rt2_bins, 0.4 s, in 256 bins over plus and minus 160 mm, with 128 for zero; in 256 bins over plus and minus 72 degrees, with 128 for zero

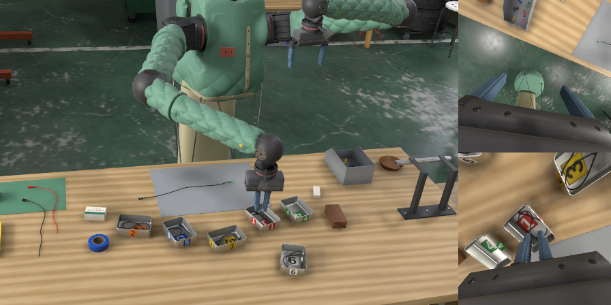R 1009 -274 54, 0 0 -100, -29 -96 0, 14. L 631 46 343, 0 0 -100, 0 -100 0, 110. Camera 2277 -998 1123, -77 37 -52, 38 92 8

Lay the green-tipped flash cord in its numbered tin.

0 98 92 147 128 128 128 222 127 127 129 128 128 128 0
